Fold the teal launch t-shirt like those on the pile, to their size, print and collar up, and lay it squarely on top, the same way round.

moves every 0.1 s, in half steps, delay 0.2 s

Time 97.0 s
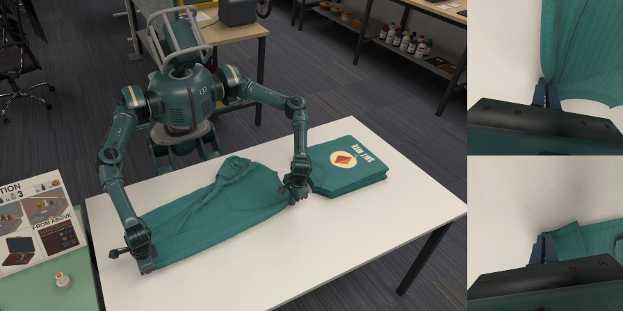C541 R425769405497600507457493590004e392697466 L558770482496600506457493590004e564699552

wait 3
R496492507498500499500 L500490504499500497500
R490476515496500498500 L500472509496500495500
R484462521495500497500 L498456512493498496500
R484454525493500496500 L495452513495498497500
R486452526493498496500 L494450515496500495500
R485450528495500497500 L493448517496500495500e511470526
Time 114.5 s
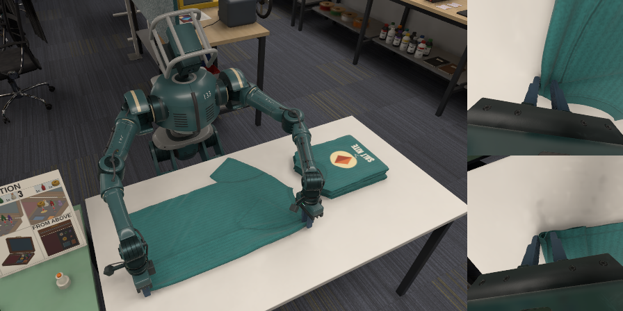C541 R427767386504600491457510590024e394698458 L569768453504600491457510590024e559701533

R502500496500500500506 L502500496500502500506
R502500496 L502498496
R502498496 L502498496
R501494498 L501494498
R500488500500500500504 L498488499500500500504
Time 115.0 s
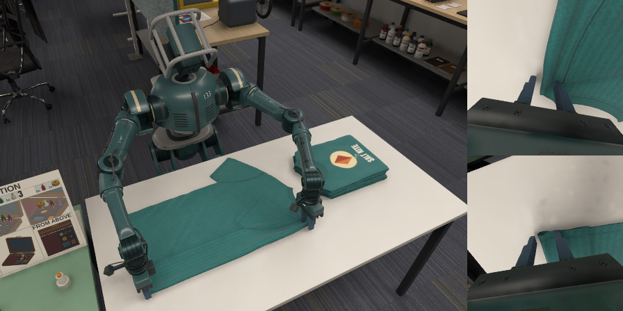C541 R428767385505599491457510590036e396698457 L570767453505599490458511590036e559701532

R500486500 L500486500
R497482501 L499484502
R495468509502500501500 L497468510504498502500
R491452518505500503500 L492450519505498503500
R489442524507500504500 L489440521505500503500
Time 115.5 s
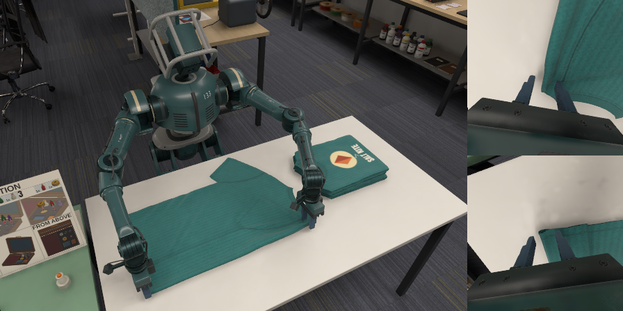C541 R428764385504599491457510590040e394695458 L569764453505599491457511590040e560699533

R490446522505500503500 L489446521507500504500
R492468514504500502500 L492468514
R497490505 L499490506
hold
hold
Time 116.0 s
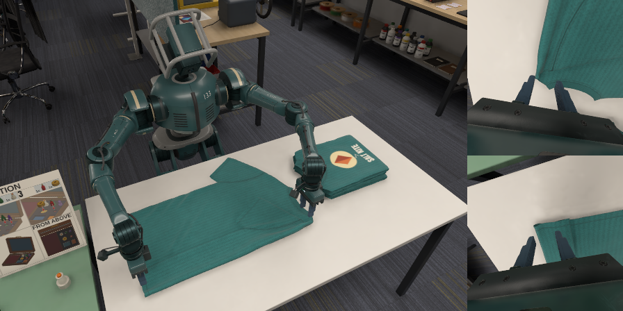C541 R425752390502600495457506590040e389689458 L567752457502600495457506590040e562694535

L498500499 B498500500
B490500500
B476500500
B461500500
B450500500
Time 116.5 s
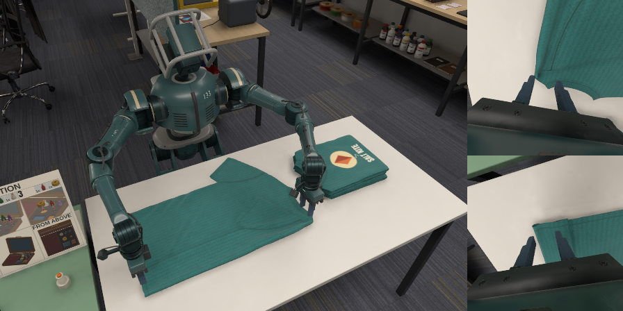C541 R425752392502600495457505590040e387689462 L566752459502600495457505590040e560694539

B446500501
B448500501
B457500500
B471500500
B488500500
